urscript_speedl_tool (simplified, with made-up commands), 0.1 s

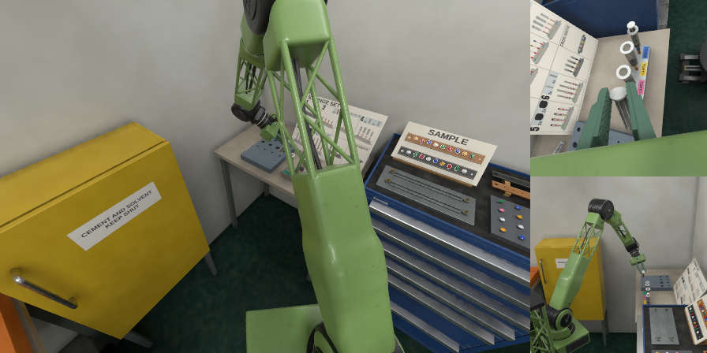R 109 526 747, 75 65 -9, -27 18 -95, 22. Base. Head -5 44. Camera 741, 0 69 72, 100 0 0

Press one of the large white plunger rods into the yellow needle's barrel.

speedl(in_tool([0.216, 0.013, 0.089, 0.08, 0.77, -0.37]), a=5)
rq_move(255)
set_base([0.000, 0.000, 0.00])
set_head([0.00, 0.00])
